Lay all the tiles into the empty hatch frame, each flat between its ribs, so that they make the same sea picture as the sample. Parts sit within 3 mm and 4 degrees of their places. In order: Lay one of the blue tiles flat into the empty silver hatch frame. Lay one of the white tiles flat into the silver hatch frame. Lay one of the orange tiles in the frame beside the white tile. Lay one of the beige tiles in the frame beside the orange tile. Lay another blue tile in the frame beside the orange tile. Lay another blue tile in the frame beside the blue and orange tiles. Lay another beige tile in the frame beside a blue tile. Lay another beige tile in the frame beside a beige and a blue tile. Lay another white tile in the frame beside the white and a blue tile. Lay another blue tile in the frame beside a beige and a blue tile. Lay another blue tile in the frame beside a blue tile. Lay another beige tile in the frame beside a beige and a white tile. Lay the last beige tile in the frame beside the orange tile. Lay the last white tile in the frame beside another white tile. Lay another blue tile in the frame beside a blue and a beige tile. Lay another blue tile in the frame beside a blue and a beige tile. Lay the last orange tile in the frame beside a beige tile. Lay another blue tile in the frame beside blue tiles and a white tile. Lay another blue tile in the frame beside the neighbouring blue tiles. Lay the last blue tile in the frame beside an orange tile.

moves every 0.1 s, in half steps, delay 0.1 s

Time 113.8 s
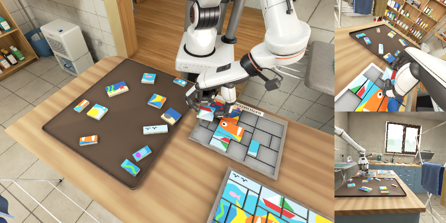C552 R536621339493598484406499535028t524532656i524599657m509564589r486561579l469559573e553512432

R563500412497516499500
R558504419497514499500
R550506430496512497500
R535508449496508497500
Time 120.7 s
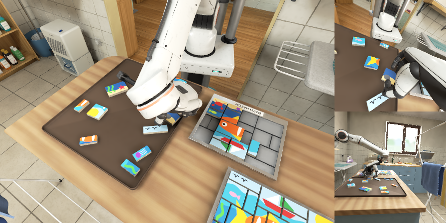C552 R504627346487598512566500575030t523530657i523603659m509562605r486557594l469556584e525533404

R502508504
R502510504
R501510502
R501510502
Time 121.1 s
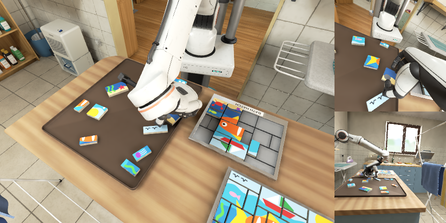C552 R505629346487598512566500575030t523530657i523603659m509562605r486557594l469556584e525533404

R501506502
hold
hold
Rt501505498i501495498
hold
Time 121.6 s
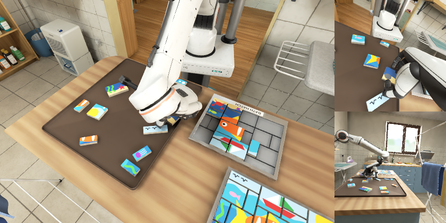C552 R505630346487598512566500575031t523530657i523603659m509562605r486557594l469556584e525534403

hold
Rt499501500i500499500
Rt499503500i500498500m500500497r500500497l501500498
Rt500505498i501495498m500500495r500500496l501501496
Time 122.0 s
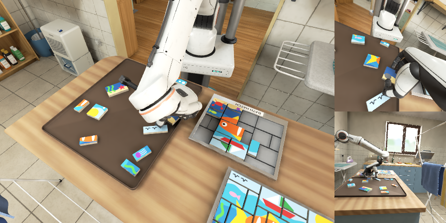C552 R505630346487598512566500575027t523533656i523600657m509562605r486557594l469556584e525534403

Rt501506497r500500496
Rt501507497i501494497m500500495r500500496l500501497
Ri501493497m500500496r500501496l500500497
Rt500508497m500500496r500501496l500500497
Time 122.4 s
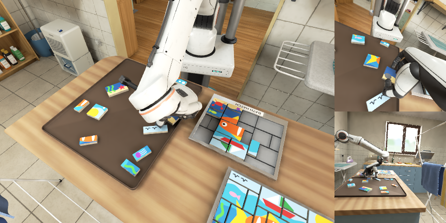C552 R505630346487598512566500575027t524533655i523600657m509562598r486557588l470557579e525534403

Ri501492497m500501497l500501497
R501490502t500509497i501491497m500501497r499501497
R501476502
R503466501500496500500t501511497m500500498r500502498l501500498
